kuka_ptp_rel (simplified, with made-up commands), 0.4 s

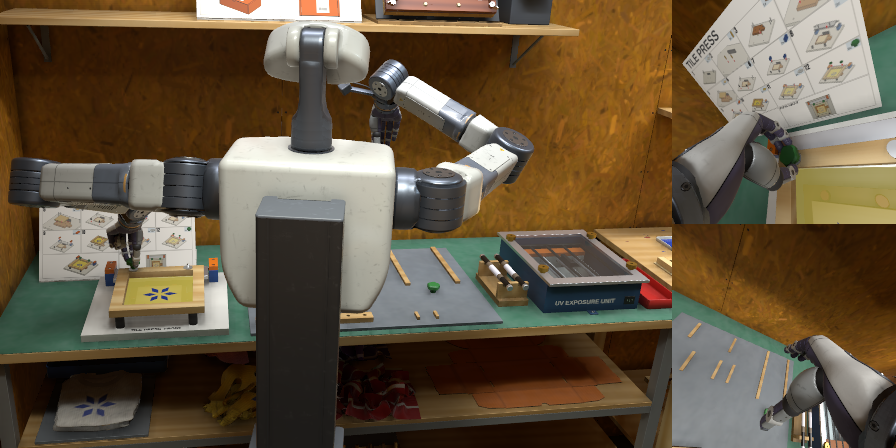R joints 91 33 -67 97 -119 94 -124, 611 -125 406, 0 0 -100, 100 0 0, 96, tips 15 -12 123, 21 106 124, 4 106 125, -13 107 122, -28 104 102. L joints 68 76 -92 98 41 -54 80, 534 497 102, 0 0 -100, -81 -59 0, 28, tips 16 -23 124, 24 -67 126, 6 -66 125, -10 -43 56, -22 -42 51. Torso joints 822. Base. Camera -1139 -90 869, 93 3 -36, 5 -100 4

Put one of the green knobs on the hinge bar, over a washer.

R: PTP_REL {A1 0.07, A2 0.08, A3 0.06, A4 0.20, A5 0.07, A6 0.13, A7 0.09}
L: PTP_REL {A1 3.46, A2 3.02, A3 -4.48, A4 -5.26, A5 24.39, A6 19.02, A7 -45.32}
L: GRIP(13.8)
